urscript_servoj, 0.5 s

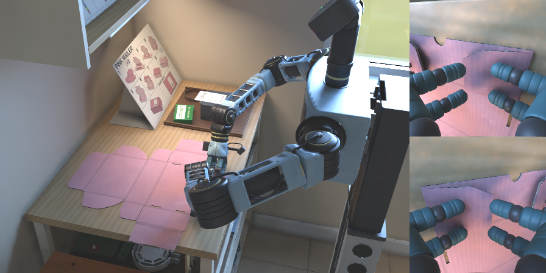R joints 51 47 -80 112 -109 59 151, 384 -59 11, 0 44 -90, 0 90 44, 24, tips 19 -21 110, 19 20 109, -19 20 109, -19 -20 109. L joints 82 45 -116 113 -98 39 156, 383 66 11, 0 -44 -90, 0 90 -44, 25, tips 19 21 110, 19 -20 109, -19 -20 109, -19 21 109. Torso joints 764. Base. Camera 114 1158 1062, 20 -79 -58, -97 -25 1
servoj([0.8943, 0.8158, -1.4043, 1.9545, -1.9051, 1.0315, 2.6376]) # right
rq_move(199) # right
set_thumb([0.019, -0.021, 0.110]) # right
set_index([0.019, 0.020, 0.109]) # right
set_middle([-0.019, 0.020, 0.109]) # right
set_ring([-0.019, -0.020, 0.109]) # right
servoj([1.4317, 0.7915, -2.0164, 1.9702, -1.7041, 0.6893, 2.7228]) # left
rq_move(198) # left
set_thumb([0.019, 0.021, 0.110]) # left
set_index([0.019, -0.020, 0.109]) # left
set_middle([-0.019, -0.020, 0.109]) # left
set_ring([-0.019, 0.021, 0.109]) # left
set_torso([0.764])
set_base([0.000, 0.000, 0.0000])

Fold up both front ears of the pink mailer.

servoj([1.0431, 0.8408, -1.3305, 2.0207, -1.8054, 1.2694, 2.6878]) # right
rq_move(200) # right
set_thumb([0.019, -0.020, 0.109]) # right
servoj([1.5961, 0.8487, -1.9440, 2.0351, -1.5748, 0.9276, 2.7093]) # left
rq_move(200) # left
set_thumb([0.019, 0.021, 0.109]) # left
set_base([0.000, 0.000, -0.0001])
